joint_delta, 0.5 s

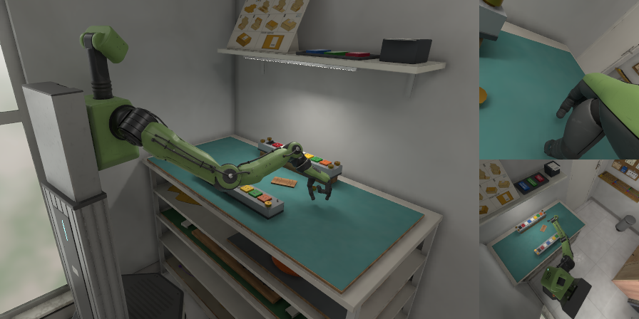R joints 38 43 62 -76 40, 556 -626 864, -5 -16 -99, 47 -88 12, 24, tips 15 20 125, 16 73 126, 6 44 74, -10 40 66. Torso joints 631. Base. Camera -475 -1046 1483, 71 58 -40, 64 -77 1

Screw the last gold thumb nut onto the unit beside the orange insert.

R657414347534427499t500500500i500500500m500500500r500500500 B500500500
